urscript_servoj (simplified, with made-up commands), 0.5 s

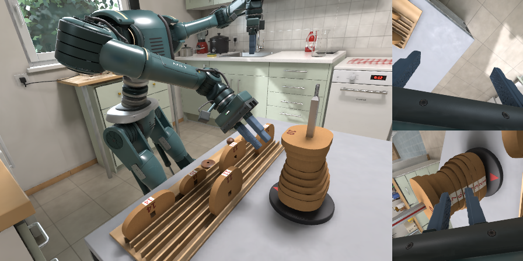R joints 93 65 -117 119 25 -67 10, 517 -344 171, 70 -29 -65, -60 25 -76, 24. L joints 104 40 -86 97 102 -102 58, 463 176 343, 0 0 -100, 0 100 0, 110. Torso joints 409. Base. Camera 517 -852 433, -29 86 -41, 96 28 -8
right: servoj([1.6277, 1.1264, -2.0499, 2.0690, 0.4435, -1.1763, 0.1815])
right: rq_move(200)
left: servoj([1.8128, 0.7032, -1.4954, 1.6882, 1.7854, -1.7768, 1.0144])
left: rq_move(0)
set_torso([0.409])
set_base([0.000, 0.000, 0.0000])

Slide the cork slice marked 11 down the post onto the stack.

right: servoj([1.7236, 1.1959, -2.0401, 1.9522, 1.0173, -1.0982, -0.2215])
left: servoj([1.8086, 0.7049, -1.4977, 1.6920, 1.7817, -1.7721, 1.0152])
set_torso([0.411])
